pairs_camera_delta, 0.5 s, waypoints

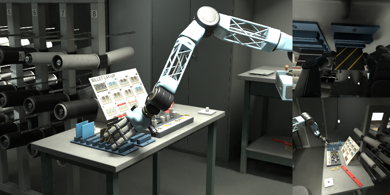R -100 172 1923, -59 60 55, -57 18 -80, 79, tips 0 -26 176, 30 107 170, 0 76 180, -30 107 170. Base. Camera 1509, 0 -98 -22

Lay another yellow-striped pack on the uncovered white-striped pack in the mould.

position x=+23 y=-100 z=+27 rotation rx=-5.3 ry=+23.9 rz=+0.2 grip=-15 thumb thumb_x=+0 thumb_y=+10 thumb_z=-3 index index_x=+0 index_y=+1 index_z=-1 middle middle_x=+0 middle_y=-17 middle_z=+3 ring ring_x=+0 ring_y=+1 ring_z=+0 | base forward=+0 left=+0 turn_left=+0.0
